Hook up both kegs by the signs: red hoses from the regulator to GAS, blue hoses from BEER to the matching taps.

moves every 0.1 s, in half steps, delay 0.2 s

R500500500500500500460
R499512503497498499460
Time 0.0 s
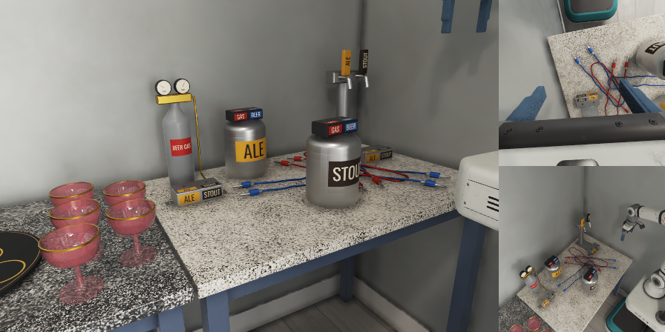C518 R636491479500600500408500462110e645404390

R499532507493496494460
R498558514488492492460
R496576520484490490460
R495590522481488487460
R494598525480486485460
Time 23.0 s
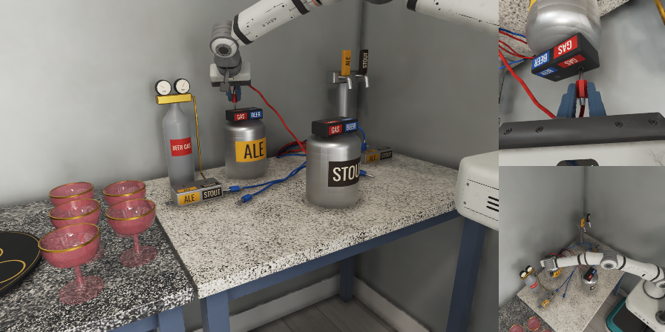C518 R489531517503571570400501503016e565464431

hold
hold
R500510500
R500524500
R500534500497500499500
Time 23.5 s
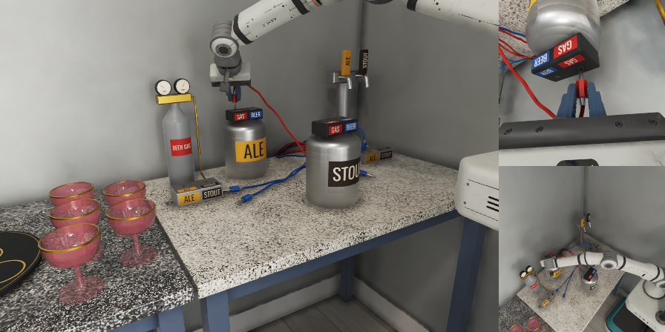C518 R489531517503571570400501503016e565464431

R499540498493500499500
R499544498
R499550498
R499548498497500497500
hold
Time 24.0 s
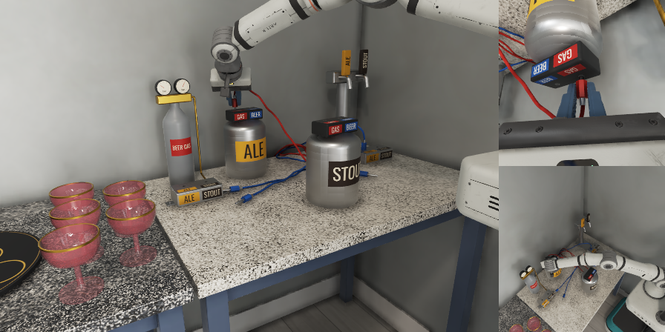C518 R489536517503571570400501503016e564467432

R500530500
hold
hold
R500514500497500499500
R500500500499500498500
R500496500
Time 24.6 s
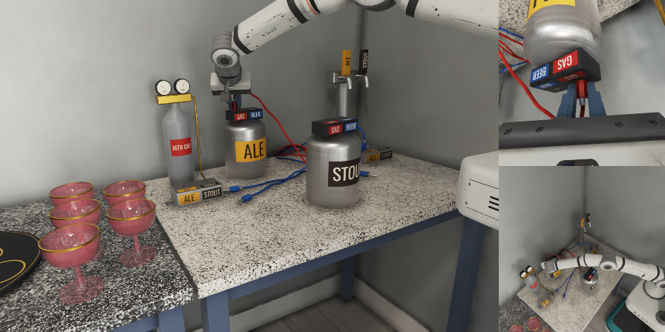C518 R489537517503571571400501503016e564468432

hold
hold
R500496500500500500517
hold
hold
hold
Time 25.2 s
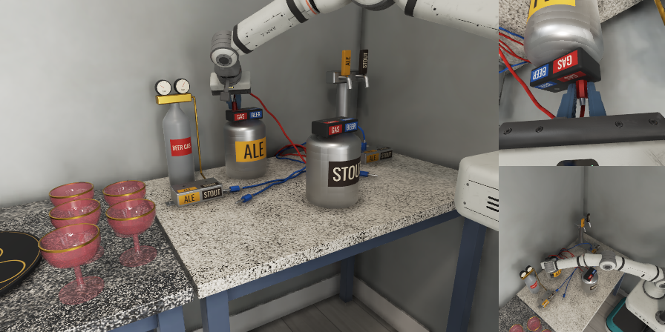C518 R489537517504571570400502503016e564467431

hold
hold
hold
hold
R500484485
R500468467
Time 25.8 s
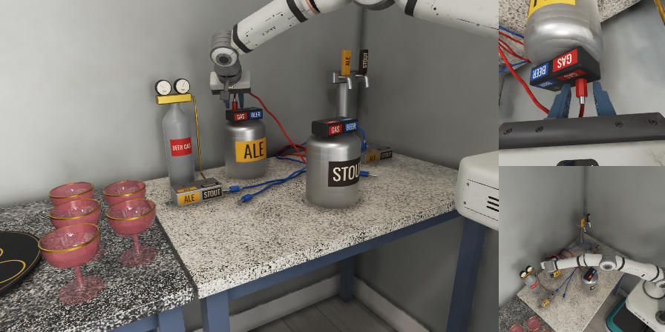C518 R489536517504571570400502503033e564467431

R500448447501498502500
R503448439500496504500
R515464441497490512500
R534492445494484520500
R557520450491478524500
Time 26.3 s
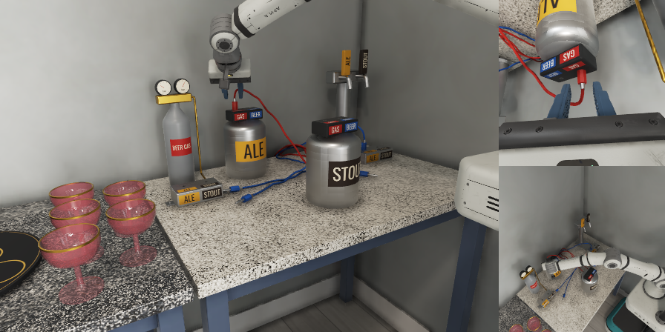C518 R490526505499571570400498500033e569452424

R569538454487476525500
R576552459485474524500
R578558465482474523500
R577560467478476519500
R573556472475478513500
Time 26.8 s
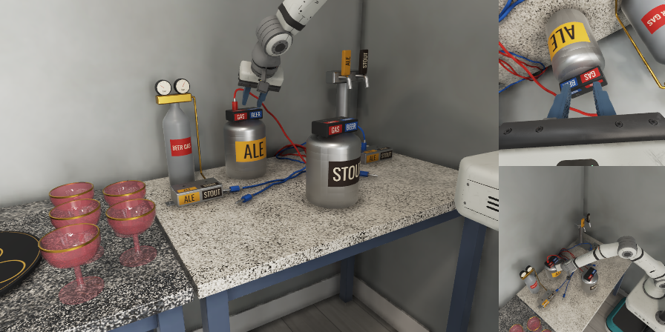C518 R506535495469574560405476481033e586432422

R564548477475480509500
R557542481475482503500
R547532488478486501500
R538526492482490499500
R532524494484490498500
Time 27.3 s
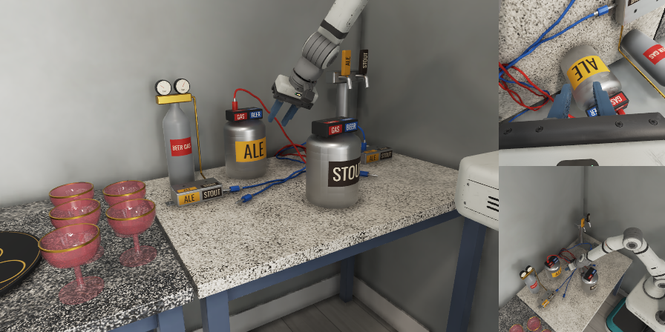C518 R521546489455581537411464472033e595428428

R532522494485492496500
R535522495481492493500
R545528493475488489500
R553534496469486485500
R554534498468486482500
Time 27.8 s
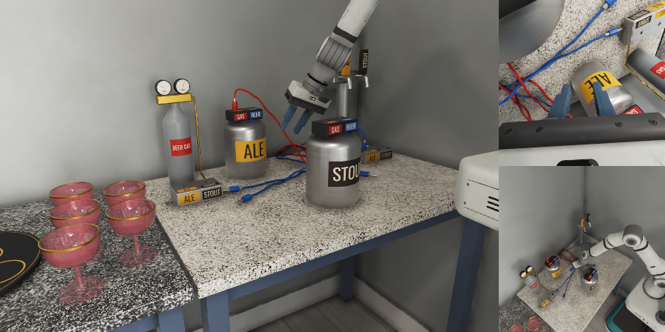C518 R530552488456588520412463471033e598429433

R552530498469488479500
R548528498470488476500
R546530499470488476500
R542530501471488476500
R540530502471490476500
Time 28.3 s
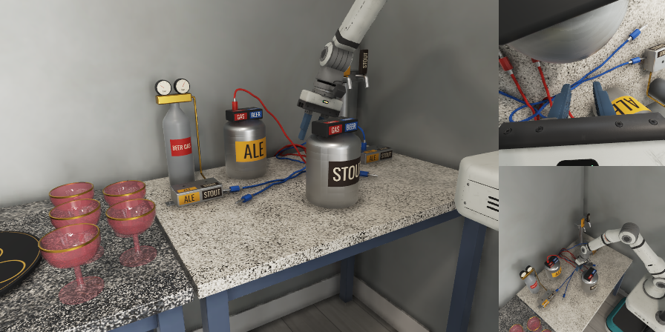C518 R543560487472596491409471470033e599436443

R538532501471490474500
R535536500471490474500
R532540499472490473500
R528542498474490472500
R525544497474490472500
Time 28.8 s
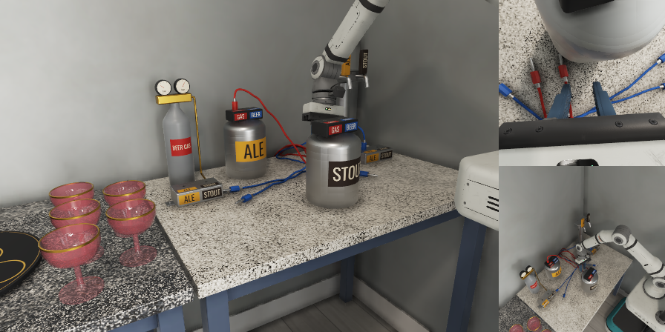C518 R552569487495594465407484468033e595449453

R522544499475492474500
R518540496476492476500
R514534496479492479500
R506528495484494483500
R505518496488496488500
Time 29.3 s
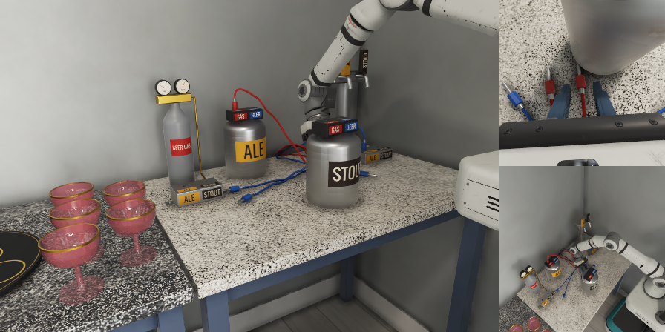C518 R557578487517584448407496463033e590466460

R504508498
R502502499
hold
hold
R500512496509500505500
R502524490517498508500
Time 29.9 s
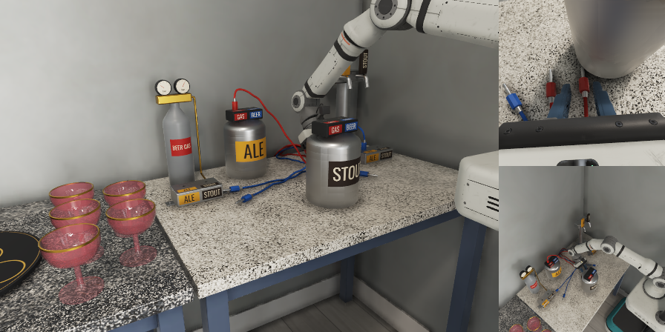C518 R558582486524579443408500461033e587476462

R502530486521498508500
R501530487519498509500
R500530491513498505500
R502526495
R501520497
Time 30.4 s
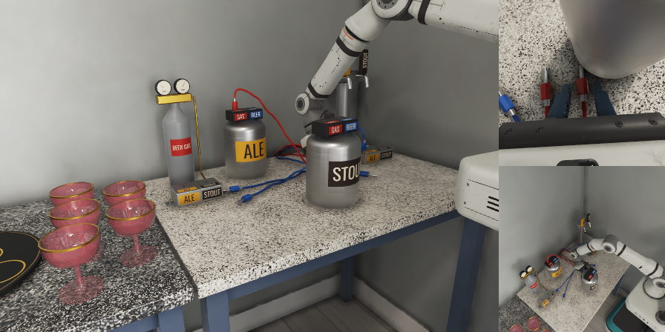C518 R558588484519587454408500460033e587470459

R502514499
hold
hold
R502506499500500500468
hold
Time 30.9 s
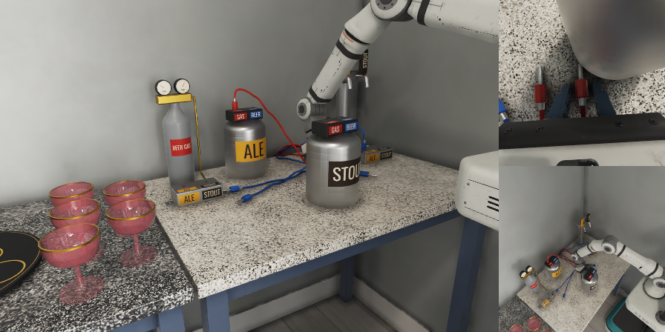C518 R558591483520588456409500460033e586471460

hold
hold
hold
hold
hold
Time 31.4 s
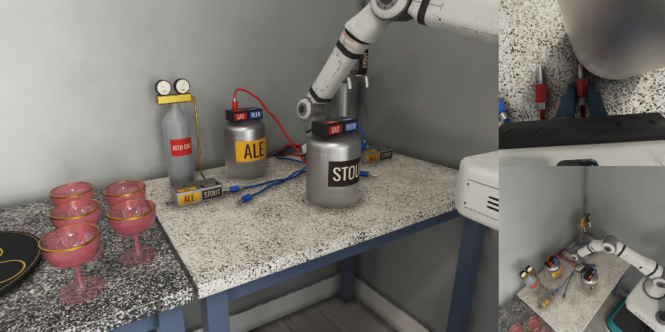C518 R559591484520588456409500460016e586471460

hold
R501482497
R500460500501500502500
R496440506511504506500
R493436514522506510500
R486438522531508515500
R478440523535506515500
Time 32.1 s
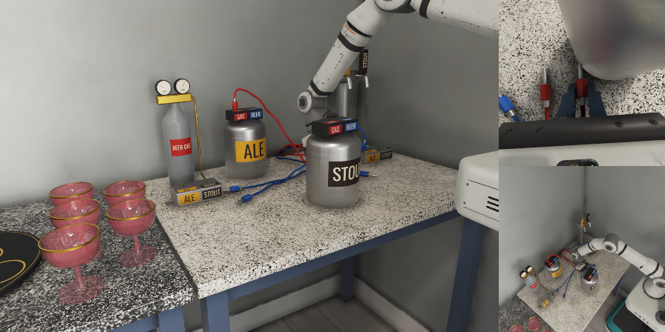C518 R558583484517590460408500461016e589461456

R468446521537508514500
R460450518539508513500
R452456511539508513500
R444458503539508513500
R432460489538508511500
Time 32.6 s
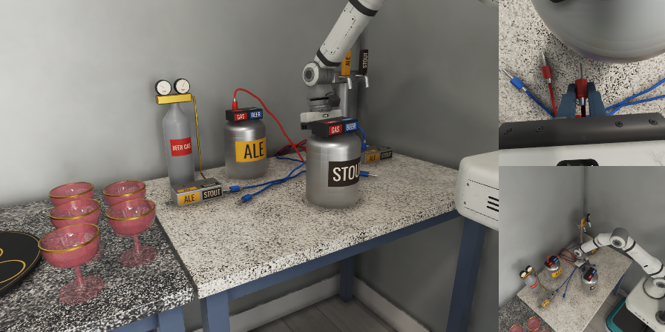C518 R551569490503599489406499467016e592444445

R417460481538508511500
R401464481535508510500
R392470485530510508500
R387480487525512506500
R384488486525512506500
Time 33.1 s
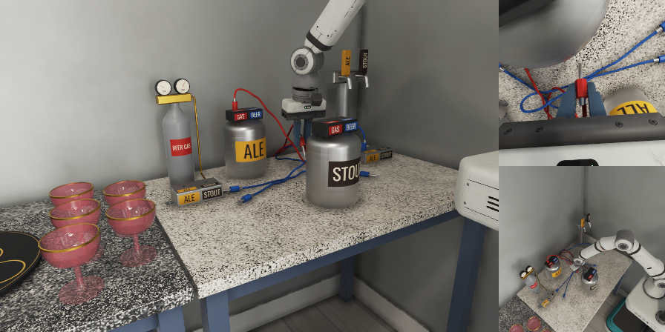C518 R531560487494598521404500473016e585438432

R385496484524512505500
R385502484523512503500
R387508483523514503500
R388512480525514502500
R389514478526514504500
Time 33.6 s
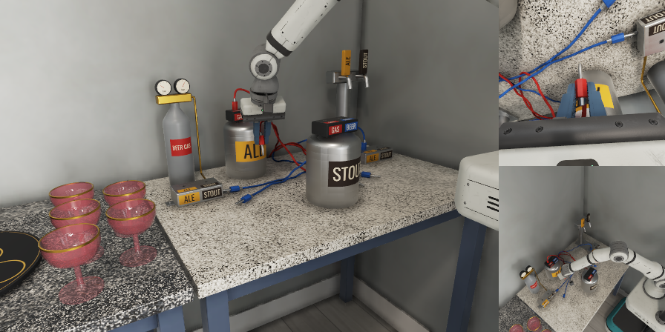C518 R502558483494591540401501484016e570451424

R393520476526516504500
R403528480528516503500
R417536482527514501500
R441536487523512503500
R464534492517510503500
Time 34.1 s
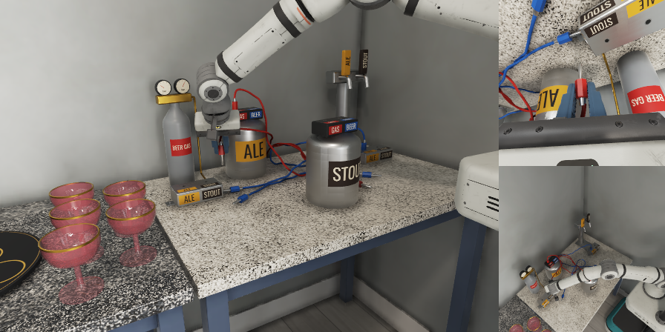C518 R476564478500580560400501498016e553478415

R483520497510506502500
R493508499504502500500
hold
hold
hold
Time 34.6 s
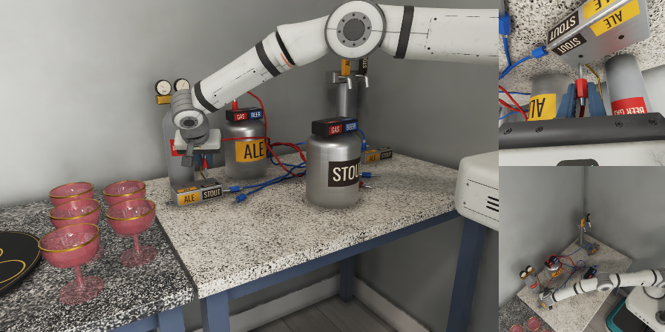C518 R469569477502574567400499504016e550490413

R500508500
R497514499498500501500
R497518499
R497514499
R500514500
